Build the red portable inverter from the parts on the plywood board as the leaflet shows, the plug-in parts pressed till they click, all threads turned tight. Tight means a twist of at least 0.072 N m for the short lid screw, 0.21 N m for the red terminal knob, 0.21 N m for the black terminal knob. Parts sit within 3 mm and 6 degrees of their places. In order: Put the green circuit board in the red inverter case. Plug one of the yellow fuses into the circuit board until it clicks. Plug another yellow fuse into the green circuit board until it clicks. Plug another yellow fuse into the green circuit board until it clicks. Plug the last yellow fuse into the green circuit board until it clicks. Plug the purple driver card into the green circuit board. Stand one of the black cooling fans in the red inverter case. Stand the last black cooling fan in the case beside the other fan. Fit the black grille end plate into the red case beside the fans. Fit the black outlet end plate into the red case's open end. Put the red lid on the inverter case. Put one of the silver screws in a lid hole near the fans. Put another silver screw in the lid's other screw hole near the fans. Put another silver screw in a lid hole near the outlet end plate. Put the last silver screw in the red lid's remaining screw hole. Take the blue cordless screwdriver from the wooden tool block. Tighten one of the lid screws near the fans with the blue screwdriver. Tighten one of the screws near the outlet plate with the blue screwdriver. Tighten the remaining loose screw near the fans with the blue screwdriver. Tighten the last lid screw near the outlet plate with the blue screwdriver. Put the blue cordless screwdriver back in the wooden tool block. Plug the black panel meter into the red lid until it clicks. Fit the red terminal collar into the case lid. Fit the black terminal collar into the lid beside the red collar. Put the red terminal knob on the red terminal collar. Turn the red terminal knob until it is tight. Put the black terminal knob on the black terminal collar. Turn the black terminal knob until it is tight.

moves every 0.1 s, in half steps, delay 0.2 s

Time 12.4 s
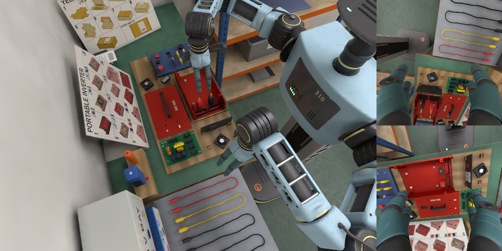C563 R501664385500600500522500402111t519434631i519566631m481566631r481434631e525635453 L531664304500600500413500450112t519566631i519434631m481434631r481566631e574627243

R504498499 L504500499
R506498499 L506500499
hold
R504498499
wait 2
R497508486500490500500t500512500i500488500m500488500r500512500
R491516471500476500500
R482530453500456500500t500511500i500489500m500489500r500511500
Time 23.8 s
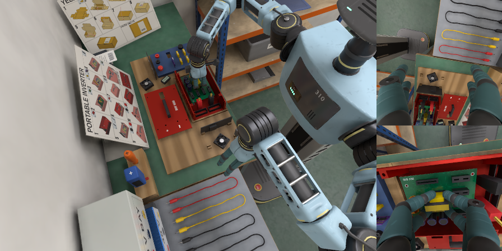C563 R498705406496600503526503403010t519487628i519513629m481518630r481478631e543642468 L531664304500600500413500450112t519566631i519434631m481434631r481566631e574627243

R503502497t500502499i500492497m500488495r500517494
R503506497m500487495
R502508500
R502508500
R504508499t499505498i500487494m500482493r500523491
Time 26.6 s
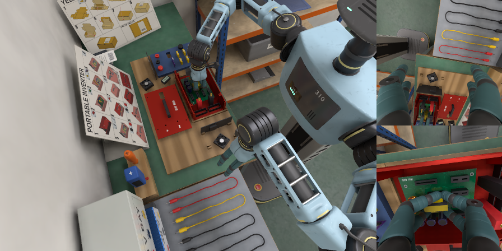C563 R498709406496600503525504403000t519496625i519510628m481515629r481477631e543642467 L531664303500600500413500450112t519566631i519434631m481434631r481566631e574627243

Rt499478505i500517503m500511502r500498500
Rt499484502i500508501m500507501r500498500
Rt500490501m500502500
R504496499t500501500r500497500
R504484499t500506500i500504501
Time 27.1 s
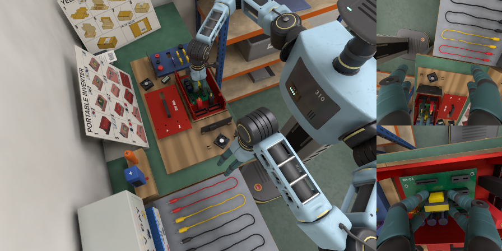C563 R498709406497600502525503403035t518471632i519523631m481525631r481476631e543642467 L531664304500600500413500450112t519566631i519434631m481434631r481566631e574627243

R504470499t500507499
R504460499r500497500
R504456499i500500499
R504454499i500499500
R502458500500498500500t500505500i500494500m500495500r500505500
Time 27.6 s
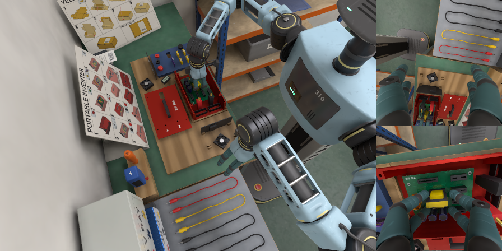C563 R498705406497600502525503403036t518474631i519526631m481525631r481473631e543642468 L531664304500600500413500450112t519566631i519434631m481434631r481566631e574627243

R499470504500486500500i500495500r500510500
R499486511498470500500t500505500i500495500m500495500r500510500
R496496517496446501500t500505500i500494500m500495500r500505500
R496500524494428501500t500501500i500499500m500499500r500501500
R495502528495416503500t500508497i500487496m500488496r500511496
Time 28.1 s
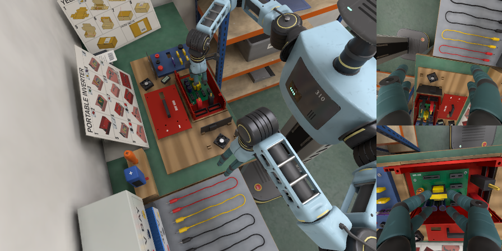C563 R498698407496600502532503405026t518479631i519521631m481521631r481480631e544641468 L531664304500600500413500450112t519566631i519434631m481434631r481566631e574627243

R493502531493414504500t500502500i500498500m500497500r500502500
R493500531493412504500t500508498i500487496m500488496r500512496
R493500531493412504500t500497501i500502501m500503501r500498501
R493500529495412503500t500498501i500503501m500503501r500497501
R495502528495412503500r500494502e516504506 Le500498500
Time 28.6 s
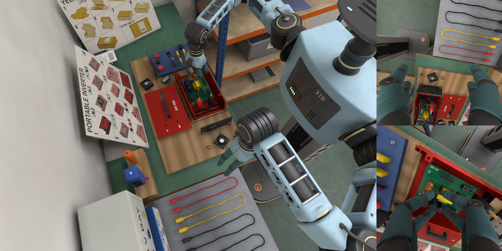C563 R496698413496600493583500444008t518487630i519511629m481512629r481489629e552638472 L531664304500600500413500450112t519566631i519434631m481434631r481566631e574627243

R493500529495412503500
R495500528493412504500
R493500529493412504500
R493502529494412501500
R493502529496410499500
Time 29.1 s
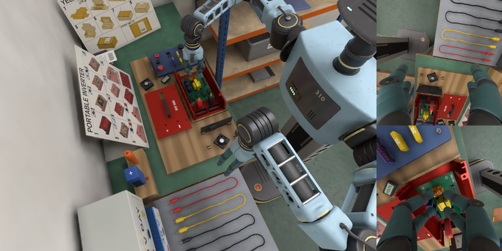C563 R494699419500599487600500506016t518483631i519516631m481516630r481484631e555639473 L531664304500600500413500450112t519566631i519434631m481434631r481566631e574627243

R493502529497410497500
R493500529497412495500
R492500527499412494500
R492500527499412494500
R492502527499412494500
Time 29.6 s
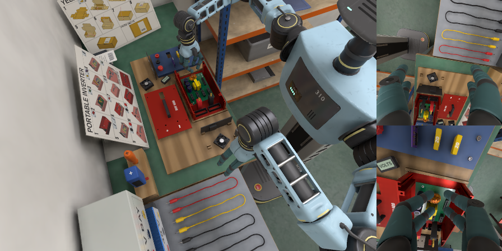C563 R492699426512598487575500566016t518483631i519516631m481516631r481484631e552639471 L531664304500600500413500450112t519566631i519434631m481434631r481566631e574627243

R492502527499412494500
R494500524499416494500
R496500517499440496500
hold
hold
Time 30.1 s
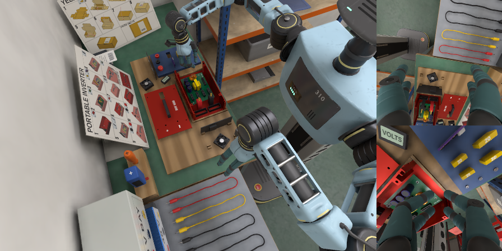C563 R491700432522597496520499598016t518483631i519516631m481516631r481484631e546641469 L531664304500600500413500450112t519566631i519434631m481434631r481566631e574627243

hold
R503498497500500500500
R502498500500496500500
R500498506500470498500
R496500517499442496500
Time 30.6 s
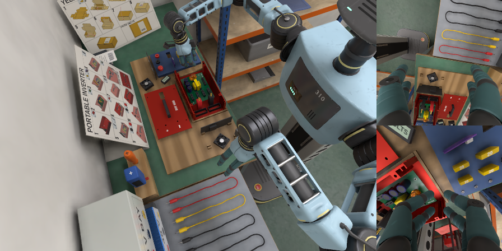C563 R490700433523597498512499599016t518483631i519516631m481516631r481484631e546641469 L531664304500600500413500450112t519566631i519434631m481434631r481566631e574627243

R494500524499422494500
R492502527499414494500
R494500526503412495500
R496500526505412497500
R496500526508412498500
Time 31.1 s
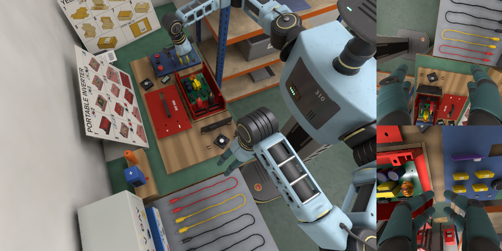C563 R489701437525597508467501594016t518483631i519516631m481516631r481484631e544641468 L531664304500600500413500450112t519566631i519434631m481434631r481566631e574627243

R496500526508412498500
R494500526508412498500
R496500526508412498500
R496502526508412498500
R497502528507412496500
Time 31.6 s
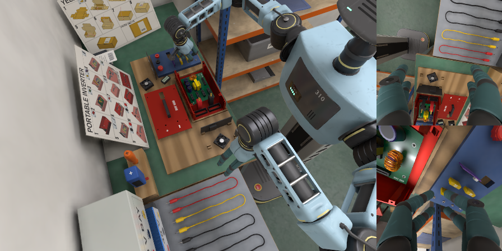C563 R487701444515595527416498554016t518483631i519516631m481516631r481484631e544641468 L531664304500600500413500450112t519566631i519434631m481434631r481566631e574627243

R497502528507412496500
R497500528507414496500
R498500523506424499500e539496515 Le498500500
R499498519504440499500
R499498511502458500500
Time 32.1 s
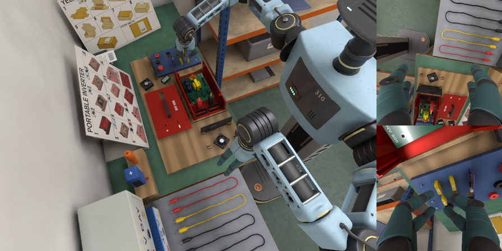C563 R486702450494593536401499486016t518483631i519516631m481516631r481484631e552639472 L531664304500600500413500450112t519566631i519434631m481434631r481566631e574627243

R502500508502472500500
R501500504502484500500
hold
hold
hold
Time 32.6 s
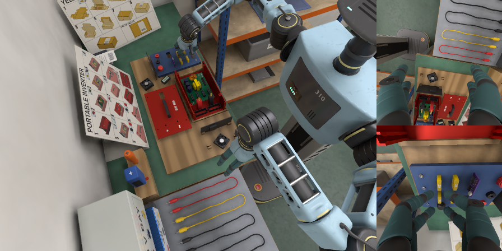C563 R485702452487593535406500465016t518483631i519516631m481516631r481484631e556639473 L531664304500600500413500450112t519566631i519434631m481434631r481566631e574627243

hold
R502512500500498500500
R501526498500496500500
R501532498
R501528498
R504518499
R504510499
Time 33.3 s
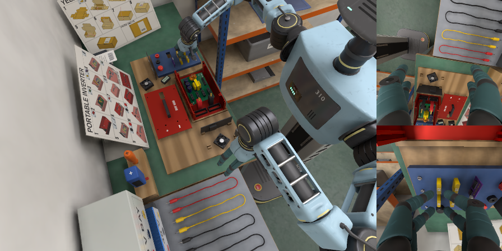C563 R485705452487593535407500463016t518483631i519516631m481516631r481484631e556639473 L531664304500600500413500450112t519566631i519434631m481434631r481566631e574627243

hold
hold
R502498500
Rt500505500i500496500m500496500r500504500
hold
Rt500505500i500496500r500504500
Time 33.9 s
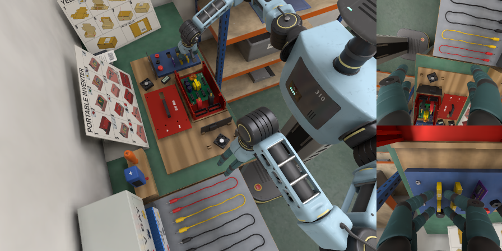C563 R485708452487593535407500463016t518483631i519516631m481516631r481484631e555639473 L531664304500600500413500450112t519566631i519434631m481434631r481566631e574627243

Rt500505500i500496500m500496500r500504500
Rt500505500i500496500m500496500r500504500
Rt501500500i500501500r500504500
Rm500496501r500504501
Rm500496500r500504500
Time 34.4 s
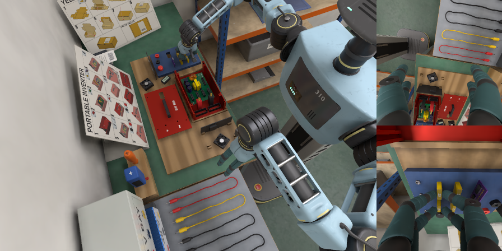C563 R485708452487593535407500463006t518490632i519512631m481510631r481490631e555639473 L531664304500600500413500450112t519566631i519434631m481434631r481566631e574627243

Rm500496500r500505500
Rt500503499i500496499m500497499r500504499
Rt499509496i500487495m500489494r500512494
Rt499514494i500479491m500481490r500519489
R502488500t500515493i500478489m500479488r500521487
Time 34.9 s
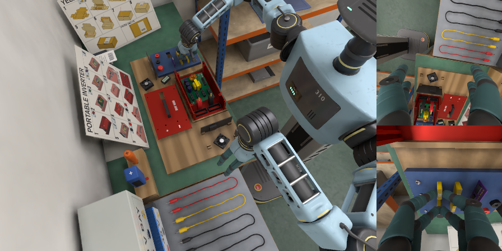C563 R485708452487593535407500463007t519489631i519512631m481507631r481494631e555639473 L531664304500600500413500450112t519566631i519434631m481434631r481566631e574627243

R502468500r500520488
R505442495
R507424488t500513494
R520426464
R538450431
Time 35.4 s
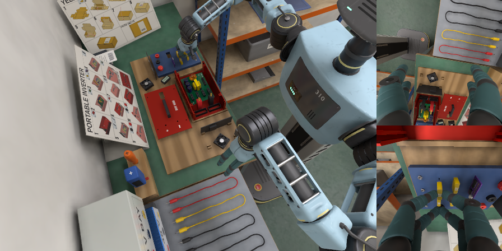C563 R485700452486593535407500463003t519491630i519511630m481506630r481495630e557638473 L531664304500600500413500450112t519566631i519434631m481434631r481566631e574627243

R555476400
R563496381
R568506376500502500500
R567510374
R570512375
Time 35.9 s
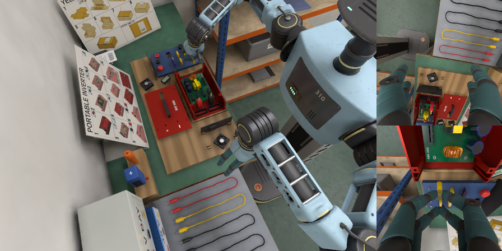C563 R494694435486593535407500463003t519491630i519511630m481506630r481495630e554638472 L531664304500600500413500450112t519566631i519434631m481434631r481566631e574627243

R569512373500502498500
R562514386e410522444
R551516407
R536518437
R521518468
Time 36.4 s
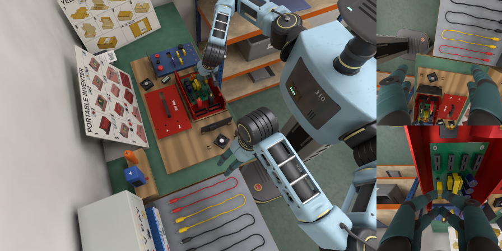C563 R507697409486592535407500464003t519491630i519511630m481506630r481495630e538643464 L531664304500600500413500450112t519566631i519434631m481434631r481566631e574626243

R511514487
R505510497
hold
hold
hold
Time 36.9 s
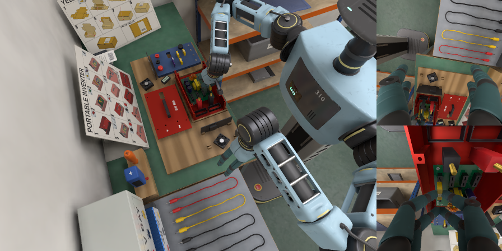C563 R510700403487593535407500465003t519491630i519511630m481506630r481495630e531645459 L531664304500600500413500450112t519566631i519434631m481434631r481566631e574627243

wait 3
R500502500499498504500
R500506500500498506500
R500508500
R502508500500498502500
R502506500501498498500
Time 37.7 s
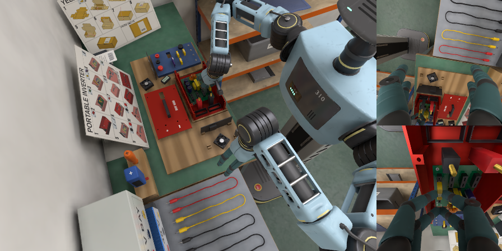C563 R510701403485593535407499464003t519491630i519511630m481506630r481495630e531645459 L531664304500600500413500450112t519566631i519434631m481434631r481566631e574627243

R502506500503500495500
R502506500502500493500
R501506498502500493500
R502504500503500495500
hold
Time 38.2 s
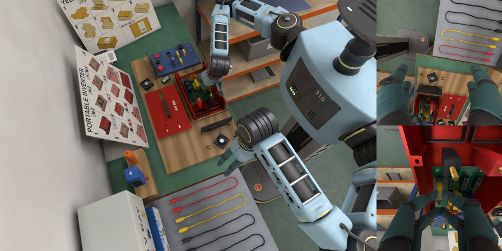C563 R510702403486592536407500463003t519491630i519511630m481506630r481495630e531646458 L531664304500600500413500450112t519566631i519434631m481434631r481566631e574627243

Ri499479489
hold
hold
Rt500507497i499489495m500490495r500510495
Rt500501500i500501500m500501500r500501500
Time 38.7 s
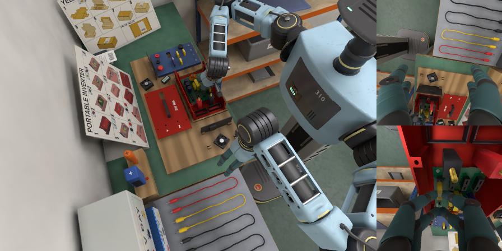C563 R510703403488592537407503463003t519491630i519510630m481506630r481495630e530646458 L531664303500600500413500450112t519566631i519434631m481434631r481566631e574627243

Rt500498500i500502500m500502500r500498500
Rt500496500i500503500m500504500r500496500
hold
Rt500497500
Rt500497501i500501500
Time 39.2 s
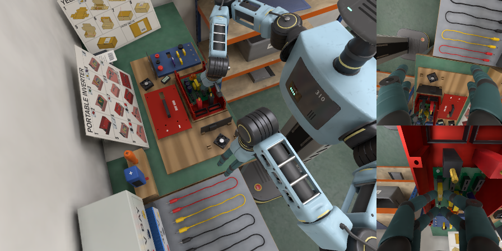C563 R510703403488592537407503463008t519489630i519514631m481509630r481492631e530646458 L531664303500600500413500450112t519566631i519434631m481434631r481566631e574627243

Rt500497501i500498500
R502496501t500496501i500498500
R502492500499500502500
R502488500497502503500t500496501
R502484500495502505500t500496501
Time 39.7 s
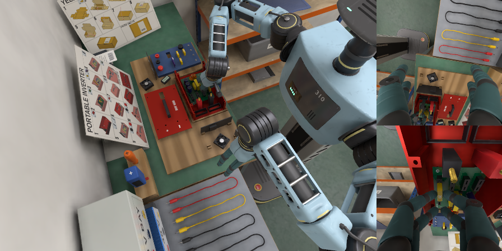C563 R510703403488592537407503464009t519488630i519513631m481510630r481491631e530646458 L531664303500600500413500450112t519566631i519434631m481434631r481566631e574627243

R502486500t500499500m500501500r500499500
Rt500501500i500501500m500503500r500496500
R502496500
Rr500496500
Rt500504501i500496501m500497501r500504501
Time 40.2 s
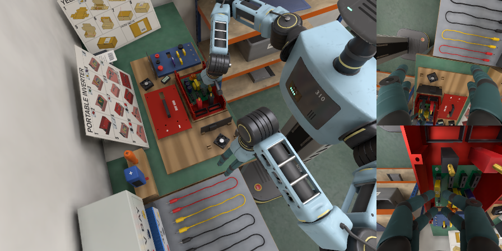C563 R510701403487593535407500464011t519486631i519513631m481512630r481488631e531645459 L531664304500600500413500450112t519566631i519434631m481434631r481566631e574627243

Rr500504501
Rt500504500i500496500
Rt500506500i500494500m500495500r500506500
Rt500501500i500499500m500494500
Rt500506497i500491496m500492496r500509496
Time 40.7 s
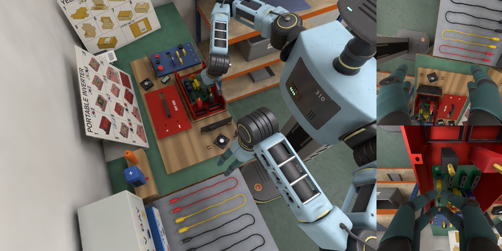C563 R510701403487593535407500464004t519490632i519510632m481509631r481492632e531645459 L531664304500600500413500450112t519566631i519434631m481434631r481566631e574627243

R502502500i500490495m500493496
R502506500t500508497i500488495m500491496r500509496
R502510500r500509496
R502512500t500506498i500491497m500490496r500510496
R502514501t500506498i500490496m500489495r500511495
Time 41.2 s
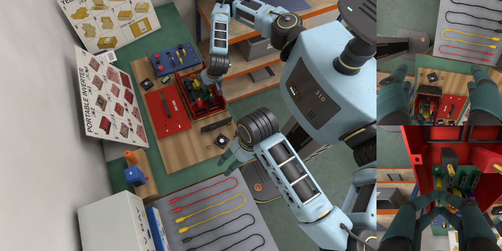C563 R510701403487593535407500464000t519493630i519506630m481507631r481495631e531645459 L531664304500600500413500450112t519566631i519434631m481434631r481566631e574627243

R502516501t500507497i500489495m500488494r500512494
R502518501t500508496i500488494m500486493r500513493
R502520501t500509496i500487494m500485493r500515493
R500520502i500486493m500484492r500516492
R500520502t500510496i500485493m500483491r500517491
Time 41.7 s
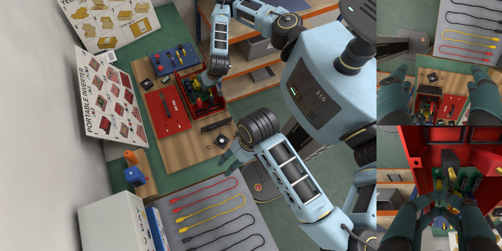C563 R510703403486593535407500464000t519494630i519505629m481506631r481495631e531646459 L532664303500600500413500450112t519566631i519434631m481434631r481566631e574627243

R502522500t500511495i500484492m500482490r500518490
Rt500512494i500483491m500481489r500519489
Rt500513494i500482491m500480489r500520488
Ri500481490m500479488r500521488
Rt501514493i500480489m500478487r500522486
Rt501515493i500479489m500477486r500523486
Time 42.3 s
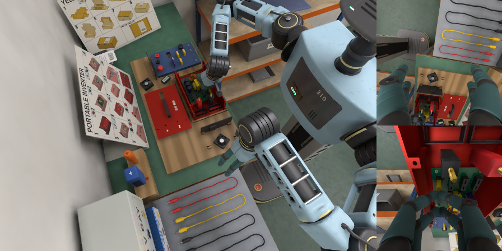C563 R510703403486593534406499465000t518494630i519504629m481506631r481495631e531646459 L532664304500600500413500450112t519566631i519434631m481434631r481566631e574627243

R502516501t501516492i500478488m500476485r500524485
R502506501i500477487m500475484r500525484
R502498501t501517491i500476486m500474483r500526483
R502488500i500474484m500473482r500527482
R502480500t500518490m500472481r500528481
R502472500t500519490i500472482m500471480r500529480
R496476509t500516491i500476484m500474483r500526482
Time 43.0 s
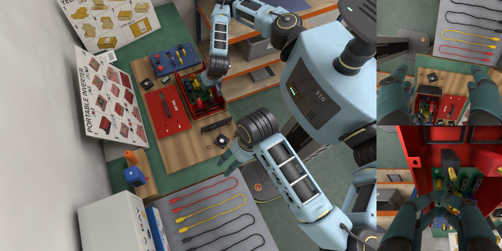C563 R510702403487593535407500464000t519494629i519504629m481505630r481495630e531646459 L531664303500600500414500450112t519566631i519434631m481434631r481566631e574627243

R484484527t500506496i500489493m500488492r500512492
R464494552t500493500i500506500m500505499r500495499
R444498580t500489502i500512502m500511501r500488501
R432500598
R426498607
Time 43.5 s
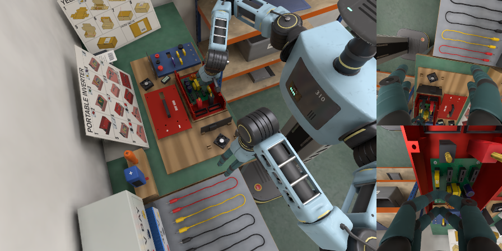C563 R506699408487593535407500464000t519491629i519506629m481507630r481493630e536643463 L531664303500600500413500450112t519566631i519434631m481434631r481566631e574627243

R426498607t500498500
R426498607i500502500
R424498608
R424498608
R432502598
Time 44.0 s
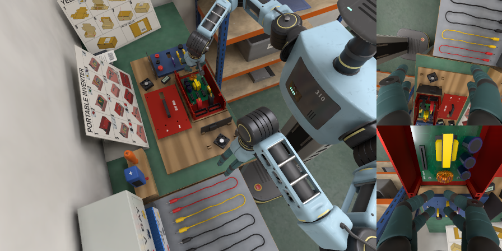C563 R490699431487593535407501465016t519483631i519516631m481516631r481484631e547640470 L531664304500600500413500450112t519566631i519434631m481434631r481566631e574627243

R445506578
R465510550
R482514525
R494512508
R500508500
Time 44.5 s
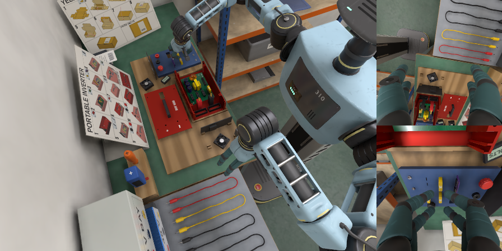C563 R477700449487593535406501465017t519483631i519517631m481516631r481484631e549640470 L531664304500600500413500450112t519566631i519434631m481434631r481566631e574627243

hold
hold
hold
hold
R503514497
R503528497
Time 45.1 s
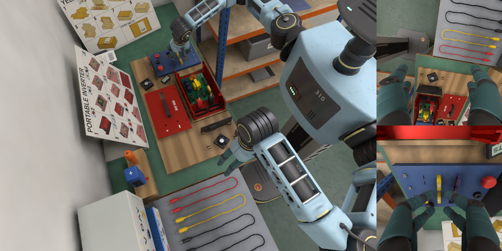C563 R477702449487593535407500464017t519483631i519517631m481516631r481484631e548640470 L531664304500600500413500450112t519566631i519434631m481434631r481566631e574627243

R503534497
R502528500
R502518500
R502510500t500505500i500495500m500495500r500505500
hold
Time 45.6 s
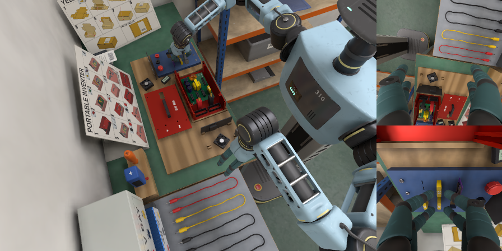C563 R477707449487593535407500464017t519483631i519517631m481516631r481484631e548641470 L531664304500600500413500450112t519566631i519434631m481434631r481566631e574627243

Rt500505500i500495500m500494500r500506500
Rt500505500i500495500m500494500r500506500
Rt500505500i500495500m500494500r500506500
Rt500499500i500499500m500494500r500506500
Rt500503499i500495498m500496499r500504499
